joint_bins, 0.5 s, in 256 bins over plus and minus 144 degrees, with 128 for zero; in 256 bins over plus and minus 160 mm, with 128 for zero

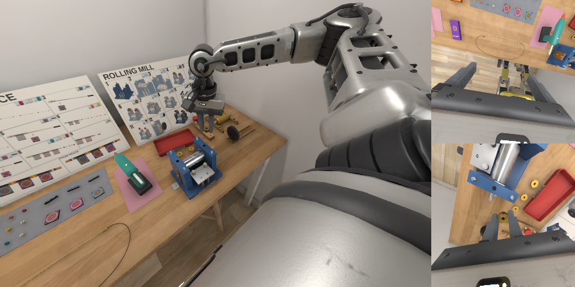R joints 114 59 -118 110 -81 79 -81, 414 -273 146, 0 1 -100, 79 62 0, 21. L joints 136 51 -102 111 -55 102 -119, 342 207 352, 0 0 -100, 0 -100 0, 110. Torso joints 391. Base. Head -40 46. Camera 101 -52 465, 53 -45 -72, -64 -77 0

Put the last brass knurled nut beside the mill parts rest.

118 126 122 121 122 116 165 0 128 128 128 128 128 128 128 255 127 128 128 128 128 128
